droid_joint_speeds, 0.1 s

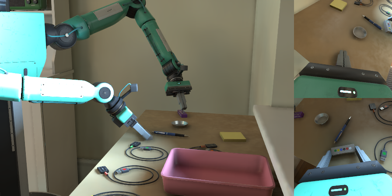R joints 73 -15 -96 65 -113 39 -168, 547 374 21, 19 66 -72, 96 -28 0, 80. L joints 9 114 -62 102 32 21 57, 417 664 46, 68 -18 -71, -28 -96 -2, 1. Torso joints 562. Camera 1492 -207 392, -82 52 -22, 54 84 0

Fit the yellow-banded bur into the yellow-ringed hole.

[0.00, 0.00, 0.00, 0.00, 0.00, 0.00, 0.00, 0.37, -0.01, 0.09, 0.02, 0.05, 0.01, 0.03, 0.05, 1.00, -0.001]
